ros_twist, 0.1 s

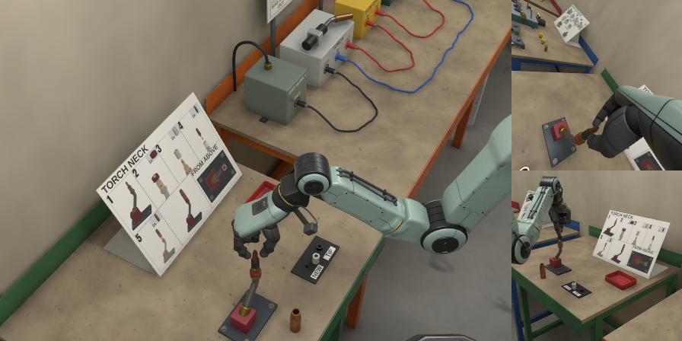R 553 295 232, -1 0 -100, 84 53 -1, 7, tips 19 38 148, 21 75 150, 8 52 82, -13 48 75. Camera 100 1042 1434, 35 -59 -73, -87 -50 -2

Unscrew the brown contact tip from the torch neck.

twist: {linear: {x: 0.000, y: 0.000, z: 0.000}, angular: {x: 0.01, y: 0.02, z: -1.52}}
gripper: {position: 0.008}
thumb: {thumb_x: 0.000, thumb_y: 0.000, thumb_z: 0.000}
index: {index_x: 0.000, index_y: 0.000, index_z: 0.000}
middle: {middle_x: 0.000, middle_y: 0.011, middle_z: 0.008}
ring: {ring_x: 0.000, ring_y: 0.000, ring_z: 0.000}
